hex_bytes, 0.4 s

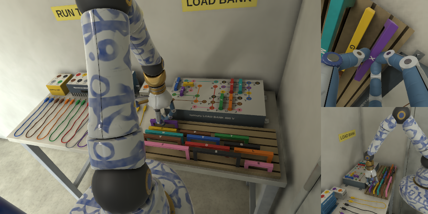R -90 607 586, -1 100 -5, 28 5 96, 4, tips 0 -15 145, 4 6 143, -6 6 143. Base. Camera 645, -12 67 73, 99 17 0

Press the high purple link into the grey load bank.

76D866616800800800B0C80080380F800800800800800800800800800
